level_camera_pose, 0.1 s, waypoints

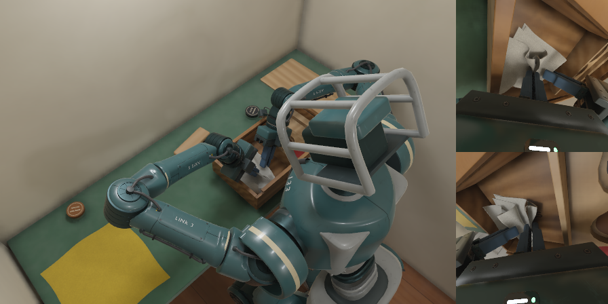R 100 972 693, -24 84 -48, 73 48 48, 5. L 63 965 657, 48 85 19, 54 -46 71, 3. Base. Camera 1013, -1 80 60, 100 2 0
R525743423476584452573548548005 L516741414548585519554454571003 B500500500

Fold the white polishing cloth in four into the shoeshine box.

R526744424476584452574548547020 L517742415548586518553454571001
